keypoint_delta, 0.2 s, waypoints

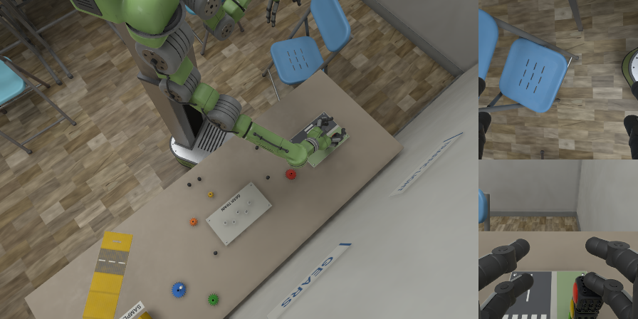R 413 1001 445, 73 32 60, 64 -4 -77, 50, tips 18 -33 147, 18 33 147, -18 32 146, -18 -33 147. L 222 950 990, 33 94 -6, -78 23 -58, 126, tips 18 74 147, 18 -74 147, -18 -74 147, -18 74 147. Base. Camera 1163, 2 96 29, 100 -2 0

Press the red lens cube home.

R495522503496503502497508502t500500500i500501500m500502501r500500500 L501500500499500500499500500
